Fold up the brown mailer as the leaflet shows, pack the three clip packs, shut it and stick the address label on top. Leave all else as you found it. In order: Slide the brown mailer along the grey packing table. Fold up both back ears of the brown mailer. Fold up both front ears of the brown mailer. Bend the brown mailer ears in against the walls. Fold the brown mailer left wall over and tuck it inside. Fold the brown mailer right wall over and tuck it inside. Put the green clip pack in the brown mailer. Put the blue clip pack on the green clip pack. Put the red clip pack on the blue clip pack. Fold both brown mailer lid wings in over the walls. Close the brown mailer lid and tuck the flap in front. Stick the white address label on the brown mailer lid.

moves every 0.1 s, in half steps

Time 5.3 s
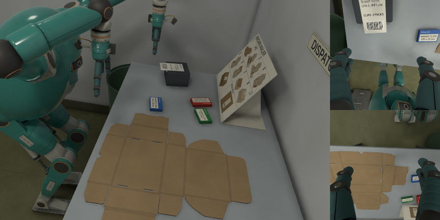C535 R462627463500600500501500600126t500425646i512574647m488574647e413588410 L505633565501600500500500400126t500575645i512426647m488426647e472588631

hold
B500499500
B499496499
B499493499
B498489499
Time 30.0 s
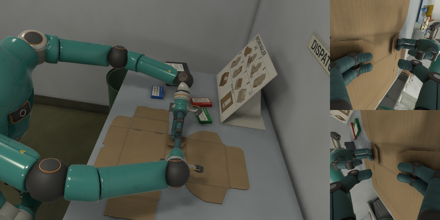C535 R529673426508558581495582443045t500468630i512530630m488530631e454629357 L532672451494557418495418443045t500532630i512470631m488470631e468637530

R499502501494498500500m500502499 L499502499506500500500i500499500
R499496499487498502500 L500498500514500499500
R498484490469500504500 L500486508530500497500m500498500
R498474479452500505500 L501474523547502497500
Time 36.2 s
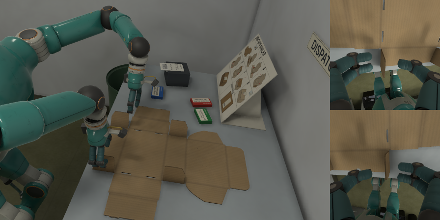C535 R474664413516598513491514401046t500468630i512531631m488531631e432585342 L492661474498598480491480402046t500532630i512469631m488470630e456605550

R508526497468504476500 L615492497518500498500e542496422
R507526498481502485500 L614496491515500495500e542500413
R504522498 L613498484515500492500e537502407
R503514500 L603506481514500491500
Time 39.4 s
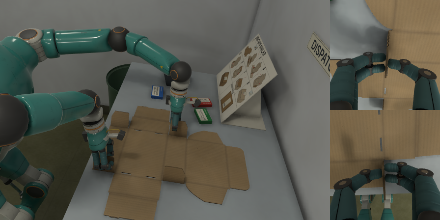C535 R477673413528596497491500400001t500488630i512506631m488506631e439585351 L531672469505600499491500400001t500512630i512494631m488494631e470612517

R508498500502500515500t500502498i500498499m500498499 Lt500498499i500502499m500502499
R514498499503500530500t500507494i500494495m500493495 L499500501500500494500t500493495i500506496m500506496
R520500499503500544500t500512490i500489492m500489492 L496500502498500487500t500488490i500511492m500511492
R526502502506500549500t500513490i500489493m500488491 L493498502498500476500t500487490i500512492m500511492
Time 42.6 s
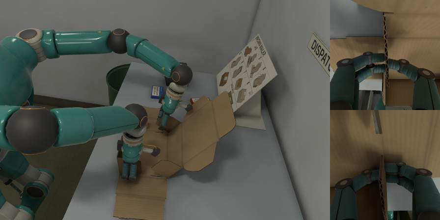C535 R495681412501600500491500400000t500491628i512505631m488507630e449596359 L517674471480598502492500400000t500510629i512494630m488496631e471614516

L498500493t500489493i500510495m500509494
L498496493t500496498i500504499m500503498
L500488494t500501500i500499500m500499500
L503480494t500502500i500498500m500498500
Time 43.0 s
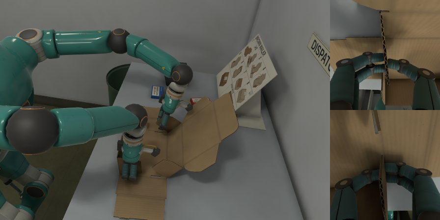C535 R495681412501600500491500400000t500491628i512505631m488507630e449596359 L517673470480598502492500400000t500511630i512492631m488496631e471613515

L507464495t500504500i500498499m500496500
R501508501499502499500 L511452497500500500500t500504500i500497499m500495500
L505448494501492501500t500512500i500488499m500485500
L497456489503482500500t500512500i500485500m500483500
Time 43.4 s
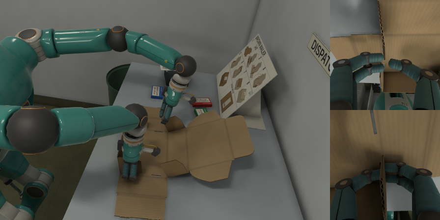C535 R495681413502600500491500400000t500491628i512505631m488506630e449596359 L519664469480598501494500400011t500517630i512487630m488490631e470609512

L479470481504464496500i500488500e495472514
L464482472505446494500e489468533
L456490468505438494500
L453492465505434494500
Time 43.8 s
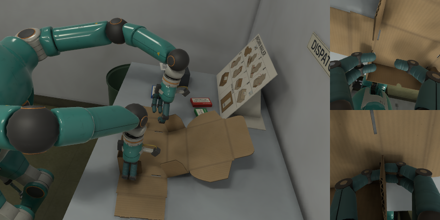C535 R495681413502600500491500400000t500491628i512505631m488506630e449596359 L512659463484599498528503404033t500526630i512476631m488476631e468603517

L452494464505432494500
L450496462507432493500
Ri500487490m500488494 L452498464507432493500t500499500
L452502464505432494500
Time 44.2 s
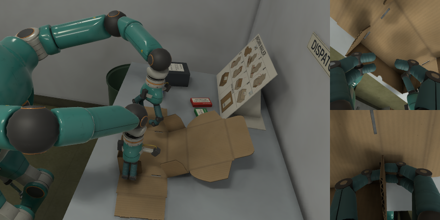C535 R495681413502600500491500400000t500491628i512505631m488506630e449596359 L503658456491599496566504425034t500526630i512476631m488476631e466598520

L452506464505430494500
L452510464507432493500e491470483
L453510462507434493500e491468478
L458510466505438494500e493474472
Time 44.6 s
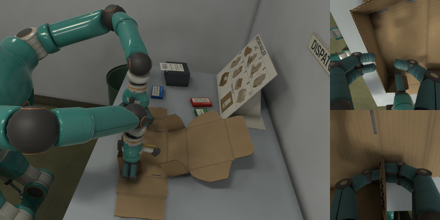C535 R495681413501600500491500400000t500491628i512505631m488506630e449596359 L491659447499600498596501473033t500525630i512476631m488476631e465592517

L469508474504454496500
L480506484503470497500
L491502492500486500500
hold
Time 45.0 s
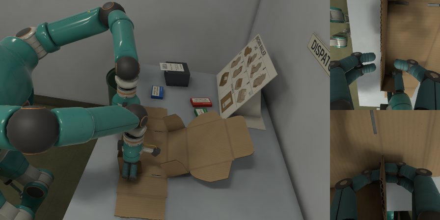C535 R495681413502600500491500400000t500491628i512505631m488506630e449596359 L486660443502600500600498497033t500525630i512476631m488476631e464589513

hold
L501500501500500500500
hold
L500502500t500496500i500504500m500504500
L500514500498500496500t500495500i500505500m500505500
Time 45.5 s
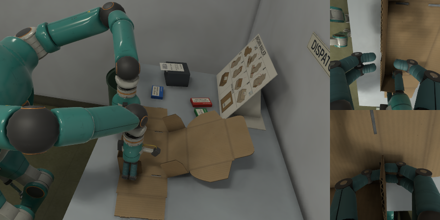C535 R495681413502600500491500400000t500491628i512505631m488506630e449596359 L486661443502600500600498497029t500524630i512477631m488477631e464589513

L499528501500500492500i500505500m500505500
L494542503501498487500t500497500i500505500m500505500
L494550503501498484500t500498500i500505500m500505500
Rt500512493i500486489 L494546503499498486500t500498500i500505500m500505500
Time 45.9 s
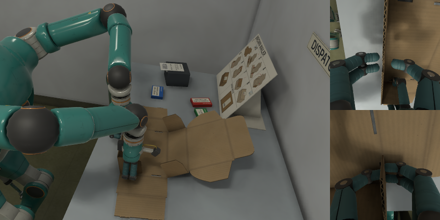C535 R495681413502600500491500400000t500491628i512505631m488506630e449596359 L485670444512599500599488498020t500520630i512483631m488483631e464590514

L496534502500500489500t500497500i500505500m500505500
L499518501t500496500i500505500m500505500
L500506500499500499500t500496500i500505500m500505500
Lt500496500i500505500m500505500
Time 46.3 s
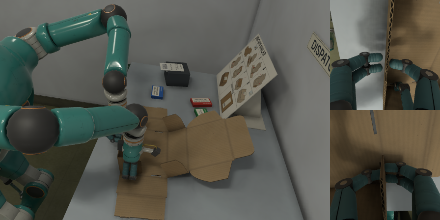C535 R495681413502600500491500400000t500491628i512505631m488506630e449596359 L485673444516599499599484498010t500516630i512489631m488489631e465591514

Lt500496500i500505500m500505500
Lt500495499i500505500m500505500
Lt500495499i500505500m500505500
Lt500495500
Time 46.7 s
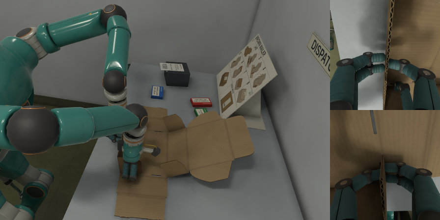C535 R495681413502600500491500400000t500491628i512505631m488506630e449596359 L485673444516599499599484498000t500511630i512494631m488494631e465591514

Lt500498498i500502499m500502498
Lt500492494i500506495m500506495
Lt500487489i500510492m500511492
L501506501i500511492m500511492
L503508500500500503500t500486491i500511494m500512493
